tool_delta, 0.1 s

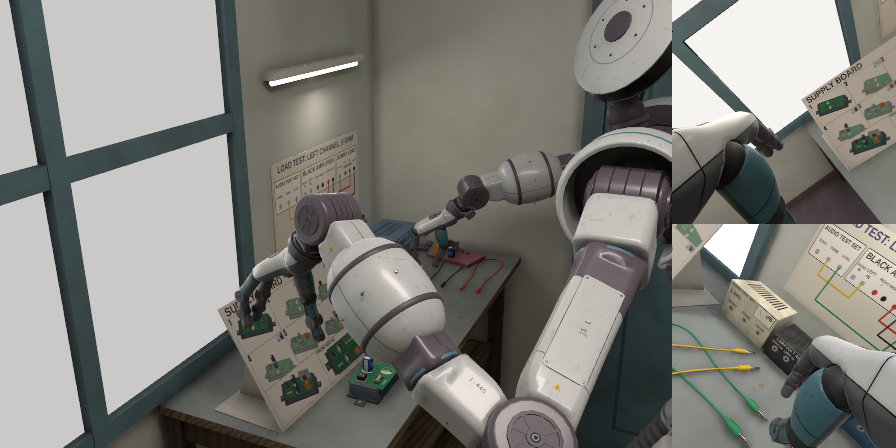R 249 787 1956, -7 100 1, -98 -7 20, 18, tips 22 32 153, 23 85 155, 9 54 93. L -111 563 1122, 0 100 0, 85 0 -53, 119, tips 21 14 152, 30 -130 154, 6 -130 154. Base. Camera 905, -1 32 95, 100 3 0

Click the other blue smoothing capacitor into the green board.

R440487499499497528499t500500500i500500500m500500500 L500500500500500500500 B500500500
